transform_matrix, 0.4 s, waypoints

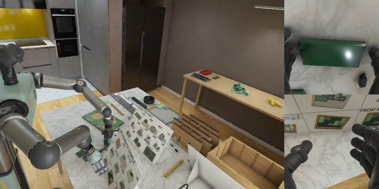R 483 -318 155, 42 -9 -90, -1 -100 9, 62, tips 0 -41 145, 23 39 147, 0 39 146, -23 39 147. L 586 14 16, 0 1 -100, -8 -100 -1, 122, tips 0 71 145, 23 -69 147, 0 -69 147, -23 -69 147. Base. Camera 384 -1094 1080, 34 81 -47, 93 -35 7
right matrix: 0.909 -0.008 0.417 0.483 0.031 -0.996 -0.086 -0.318 0.416 0.091 -0.905 0.155; gripper: 0.062; thumb: 0.000 -0.041 0.145; index: 0.023 0.039 0.147; middle: 0.000 0.039 0.146; ring: -0.023 0.039 0.147
left matrix: 0.997 -0.080 -0.003 0.586 -0.080 -0.997 0.010 0.014 -0.004 -0.010 -1.000 0.016; gripper: 0.122; thumb: 0.000 0.071 0.145; index: 0.023 -0.069 0.147; middle: 0.000 -0.069 0.147; ring: -0.023 -0.069 0.147
base: 0.000 0.000 0.000

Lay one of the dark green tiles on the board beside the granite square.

right matrix: 0.909 -0.008 0.416 0.484 0.031 -0.996 -0.087 -0.319 0.415 0.092 -0.905 0.154; index: 0.023 0.039 0.146
left matrix: 0.997 -0.079 -0.002 0.587 -0.079 -0.997 0.014 0.014 -0.003 -0.014 -1.000 0.014; gripper: 0.113; thumb: 0.000 0.064 0.146; index: 0.023 -0.065 0.147; middle: 0.000 -0.064 0.147; ring: -0.023 -0.064 0.147
